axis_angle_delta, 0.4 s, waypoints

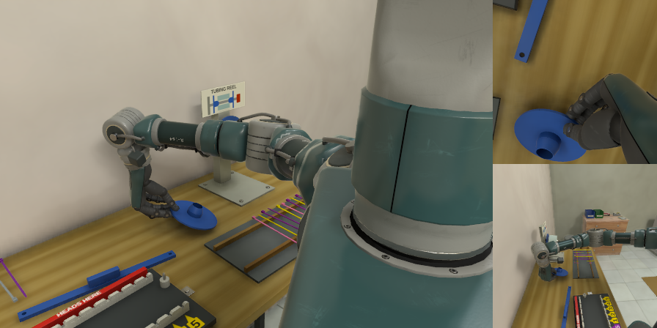R 477 -518 50, -60 -46 -66, 52 40 -75, 0, tips 16 40 125, 21 54 126, 4 54 125, -13 53 122, -27 50 109. Base. Camera 94 192 511, 25 -88 -40, -96 -27 0

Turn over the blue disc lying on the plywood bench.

position: -0.6 -0.6 4.2; rotation: 0.59 -0.81 -0.08 17.2; thumb: 0.2 2.3 -1.0; index: -0.2 -1.6 -0.6; middle: 0.0 -0.5 -0.2; ring: 0.0 -0.4 -0.2; little: 0.0 0.0 0.0
base: 0.0 0.0 0.0
